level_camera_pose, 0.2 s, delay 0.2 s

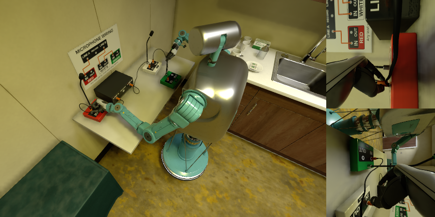R 82 827 1179, -65 76 -2, -7 -8 -99, 23, tips 15 20 124, 15 73 126, 6 44 74. L -432 900 651, -80 56 -24, 52 42 -74, 0, tips 4 -36 122, 16 -56 125, 7 -45 63. Base. Camera 960, 5 80 60, 100 -6 0
R521707545435576498493492401023t500500500i500500500m500500500 L392725413420556476552542426000t500500500i500500500m500500500 B500500500

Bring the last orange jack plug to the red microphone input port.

R520707545436577498493492401023t500499501m500499500 L392729412421557476553541426000t514473489i506529484
